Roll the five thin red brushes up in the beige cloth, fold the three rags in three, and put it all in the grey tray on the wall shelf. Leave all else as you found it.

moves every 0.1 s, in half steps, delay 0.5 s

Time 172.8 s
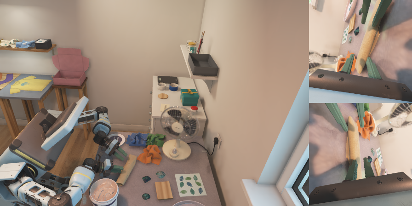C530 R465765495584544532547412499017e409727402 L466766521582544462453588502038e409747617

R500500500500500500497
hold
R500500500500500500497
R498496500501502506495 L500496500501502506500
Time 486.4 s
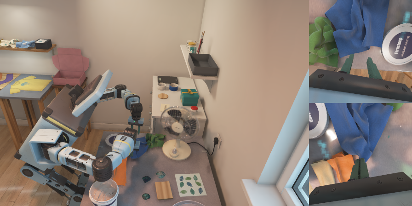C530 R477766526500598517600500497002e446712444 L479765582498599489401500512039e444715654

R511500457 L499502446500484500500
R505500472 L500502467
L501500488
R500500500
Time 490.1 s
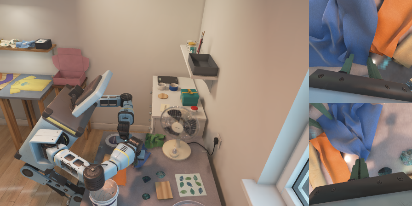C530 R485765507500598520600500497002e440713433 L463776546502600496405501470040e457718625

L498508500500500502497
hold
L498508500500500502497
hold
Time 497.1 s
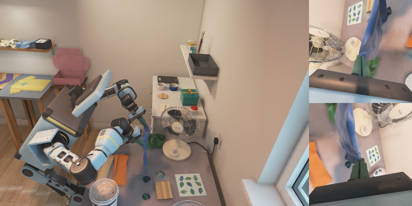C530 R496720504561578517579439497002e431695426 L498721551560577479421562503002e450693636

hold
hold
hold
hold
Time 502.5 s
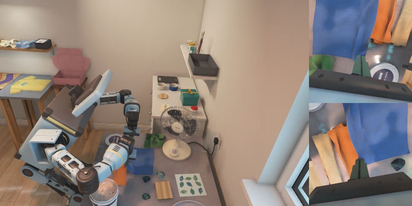C530 R470762503492598518600509496002e435711427 L473763550491598483400491503002e455714632

R488526499496498524500e516510520 L487530501506502524500
R487526501496498509500 L487532501506502508500
R487524501496500491500 L485530501505502489500
R485520501496500474500 L485522501502500474500e496488517
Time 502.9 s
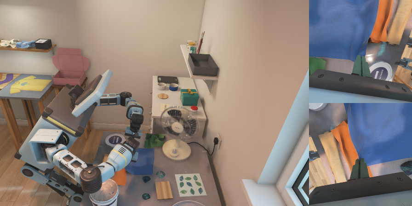C530 R468765503475595517596526497002e438713431 L470766550474595485404474503002e455718629

R485516501496498468500 L487518501502500467500
R491508502497498479500 L494510501501500478500
hold
hold
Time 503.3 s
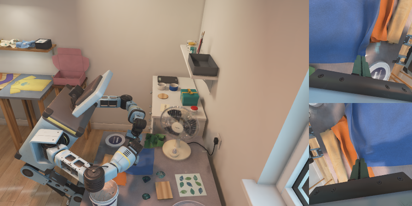C530 R465770503468594513594533497002e439715432 L468773550468594489405468504002e456722627

R502500500500500500500
hold
hold
R500504500499500489500 L500504500500500490500
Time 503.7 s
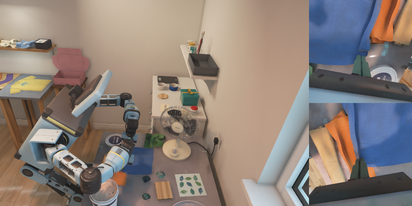C530 R463773504483598511598518497002e437714429 L466775550483598490402483503002e455720630

R498508500497500481500 L500508502503500480500
R498510500496500476500 L498508501504500476500
R498510500495500478500 L498506500503502478500
R500506500498500485500 L500504500501502486500
hold
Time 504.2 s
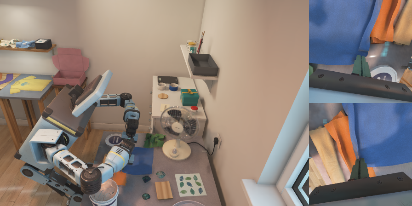C530 R464773504485598511599515497002e437714429 L466775550485598490401485503002e455719630

hold
R490500500500500500540 L490504500500500502540
R482500500500500500540 L481504502500500500540
R475500500500500500540 L475504502500500500540
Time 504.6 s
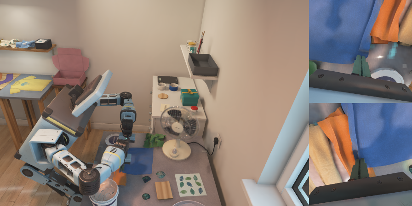C530 R463775504500600508600500496002e436714427 L466776550500600492400500504002e455718630

R475500500500500502530 L475504502501500502540
R484500500 L481504502501500502540
R494500501500500500500 L492504500500500500540
L498502500500500500533
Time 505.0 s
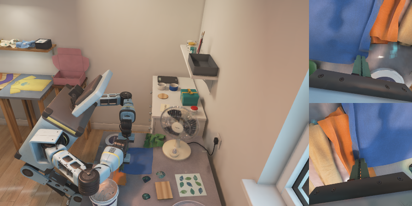C530 R461775503501600508600500496018e435714427 L464776550500600492400500504002e455718631

hold
hold
hold
hold
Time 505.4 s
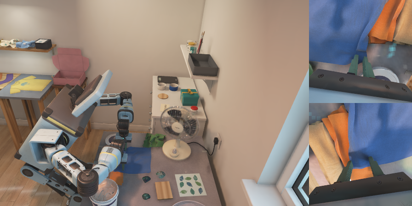C530 R458775504500600508600500496048e434714426 L460776551500600492400500504029e455718631

hold
R506484499500500500494 L506488501500500502497
R515468499502500500500 L514472501498500501500
R525464500503500497496 L525464500497500497500
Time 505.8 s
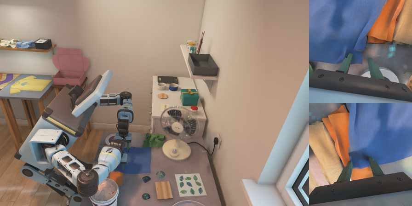C530 R458775504500600508600500497048e434714426 L460776551500600492400500504047e455718631

R533468498501500494500e500478500 L535466500497498495500
R544472496502500492500 L545468501498500493500
R554476497502500492500 L553474503498500493500
R563486497501500494500 L562482501499500494500e501484496
R569496496499500496500 L570490501499500496500
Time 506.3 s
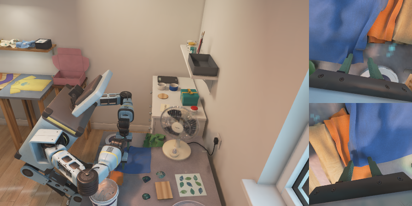C530 R460770503500600509600500496044e434712426 L462773551500600491400500504044e455716632

R575504496499500496500 L576500500499500496500
R579512497499500496500 L579512499501500496500
R579522497497500497500 L579522497505500497500
R573528495494500501500 L572526499506500499500
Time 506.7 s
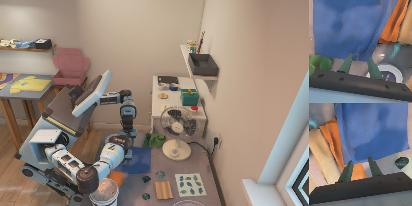C530 R470765503506599510600495497044e435709427 L472766551505599489400505503044e455713632

R546520497 L545520501504500501500
R515508499
R500500500498500500500
hold
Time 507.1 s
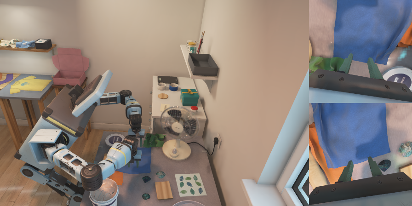C530 R486766502508599510600492497044e440711434 L489767551507599490400507503044e456714626

R500500500
R498502500 L498502500
R491508504501500504500 L487506503501500504500
R483514510500500508500 L474514506502500509500
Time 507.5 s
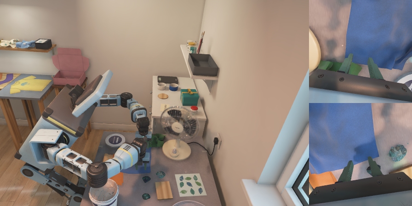C530 R494769502507600507600493497044e443712437 L497770551506600492400507504044e457715623

R481518512500500508500e503502505 L469518509500500508500
R481520512500500508500 L469520509500500508500
R486522507 L480522507501500506500
R495524503 L493524502
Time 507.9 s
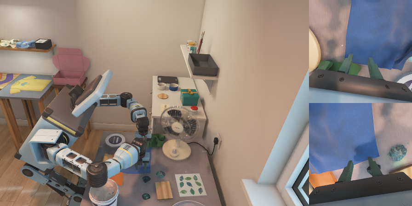C530 R494770502507600506600493497044e443712438 L496771551506600492400507504044e457715623

R500516498 L500516500
hold
L500508500
hold
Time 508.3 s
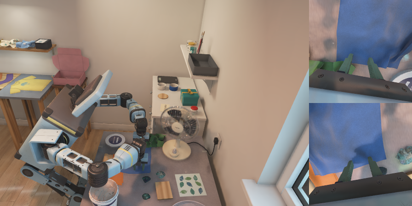C530 R490774504500600507600500497044e444714439 L490774553500600493400500504044e456718626

R500506498500500500497 L500508500500500500497
hold
L500508500500500500497
R500506500500500502497
L502508500500500502497
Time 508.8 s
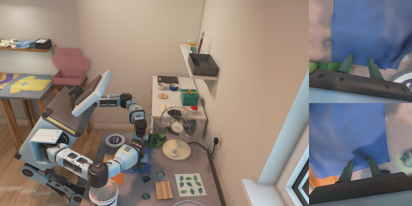C530 R490776504501600507600500497044e444714439 L490776553500600493400500504044e456718626

R500506498500500500497
L500508500500500500497
R500506500500500500497
L500508500500500500497
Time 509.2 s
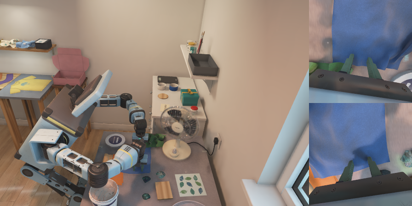C530 R490776504501600507600500497038e444714439 L489776553500600493400500504039e456718626

R500506498500500502497
L500508500500500500497
R500506500500500500497
L500508500500500502497
